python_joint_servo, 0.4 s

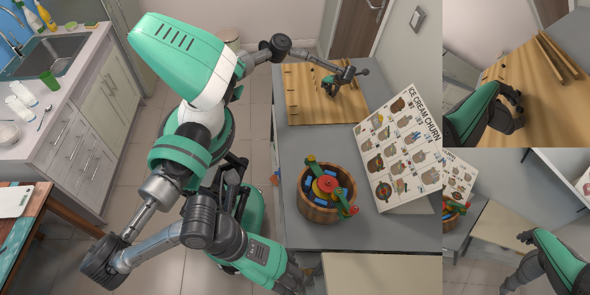R joints 73 101 -23 114 -78 94 -160, 348 -414 430, 0 0 -100, 100 -1 0, 96, tips 15 -12 123, 21 106 124, 4 106 125, -13 107 122, -28 104 102. L joints 89 62 -107 63 66 -90 127, 466 589 27, -1 0 -100, 50 -87 -1, 30, tips 15 -24 124, 24 -69 126, 6 -69 125, -10 -40 66, -22 -39 60. Torso joints 269. Base. Camera 368 -540 1004, -29 53 -80, 94 32 -13
right.servo_j([1.281, 1.766, -0.393, 1.990, -1.360, 1.640, -2.795])
right.gripper.move(0.096)
right.move_thumb(0.015, -0.012, 0.123)
right.move_index(0.021, 0.106, 0.124)
right.move_middle(0.004, 0.106, 0.125)
right.move_ring(-0.013, 0.107, 0.122)
right.move_little(-0.028, 0.104, 0.102)
left.servo_j([1.546, 1.073, -1.861, 1.101, 1.155, -1.565, 2.212])
left.gripper.move(0.030)
left.move_thumb(0.015, -0.024, 0.124)
left.move_index(0.024, -0.069, 0.126)
left.move_middle(0.006, -0.069, 0.125)
left.move_ring(-0.010, -0.040, 0.066)
left.move_little(-0.022, -0.039, 0.060)
torso.move(0.269)
base.move(0.000, 0.000, 0.000)

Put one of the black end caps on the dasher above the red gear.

left.servo_j([1.544, 1.074, -1.861, 1.104, 1.154, -1.564, 2.214])
left.gripper.move(0.019)
left.move_thumb(0.015, -0.030, 0.124)
left.move_index(0.024, -0.063, 0.126)
left.move_middle(0.006, -0.065, 0.126)
left.move_little(-0.021, -0.039, 0.059)
